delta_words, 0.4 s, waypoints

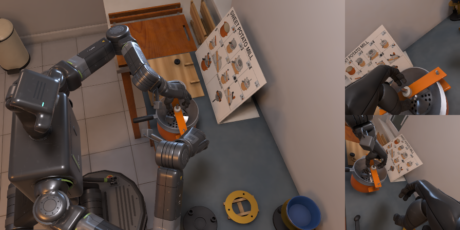R 64 921 429, 5 100 6, 58 -8 81, 41, tips 15 19 124, 24 75 125, 7 75 125, -10 40 66, -22 39 59. L 28 1026 655, 4 100 -1, -97 4 -25, 39, tips 15 -20 124, 24 -73 125, 6 -74 125, -10 -40 63, -22 -40 58. Base. Camera 1182, 1 86 52, 100 -1 0

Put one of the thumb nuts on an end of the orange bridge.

R right 0 close 1t500500500i500500500m500500500r500500499l501500500 L left 18 up 37 away 33 tipaway 0 open 2t500500500i500499500m500499500r500500503l500500502 B500500500
